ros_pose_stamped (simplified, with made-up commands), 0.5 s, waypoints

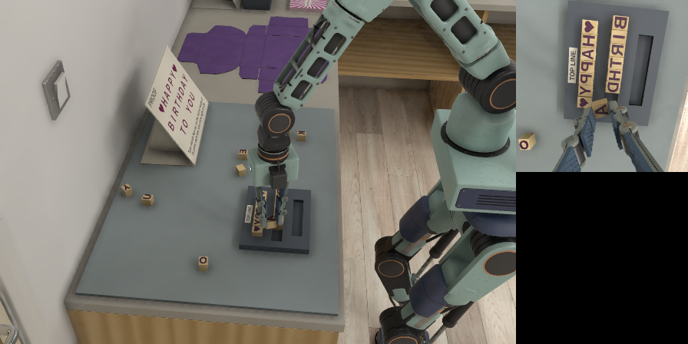R 476 152 885, 0 1 -100, -94 -35 0, 23. Base. Camera 437 1048 1793, 6 -75 -65, -100 -8 1
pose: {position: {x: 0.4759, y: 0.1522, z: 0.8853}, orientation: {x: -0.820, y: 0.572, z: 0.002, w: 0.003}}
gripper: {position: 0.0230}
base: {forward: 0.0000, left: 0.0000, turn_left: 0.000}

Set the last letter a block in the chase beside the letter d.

pose: {position: {x: 0.4607, y: 0.1477, z: 0.8748}, orientation: {x: -0.706, y: 0.708, z: 0.001, w: 0.002}}
gripper: {position: 0.0142}
base: {forward: -0.0001, left: 0.0002, turn_left: 0.000}
